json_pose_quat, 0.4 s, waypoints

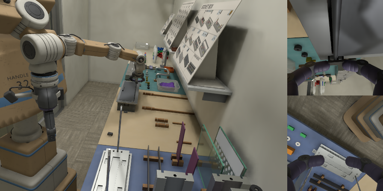R 345 -237 281, 1 -1 -100, -71 70 -1, 33, tips 0 -25 130, 0 24 131. L 277 837 84, -22 64 -73, -96 -29 4, 19, tips 0 19 131, 0 -16 131. Base. Camera 680 -611 627, -20 89 -40, 95 27 12
{"right": {"position": [0.345, -0.237, 0.281], "rotation": [0.001, -0.384, 0.923, -0.004], "gripper": 0.033, "thumb": [0.000, -0.025, 0.130], "index": [0.000, 0.024, 0.131]}, "left": {"position": [0.277, 0.837, 0.084], "rotation": [0.203, -0.742, 0.562, 0.305], "gripper": 0.019, "thumb": [0.000, 0.019, 0.131], "index": [0.000, -0.016, 0.131]}, "base": [0.000, 0.000, 0.000]}

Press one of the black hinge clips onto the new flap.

{"right": {"thumb": [0.000, -0.025, 0.131]}, "left": {"position": [0.277, 0.837, 0.079], "rotation": [0.204, -0.741, 0.562, 0.306], "gripper": 0.005, "thumb": [0.000, 0.019, 0.130], "index": [0.000, -0.015, 0.131]}}
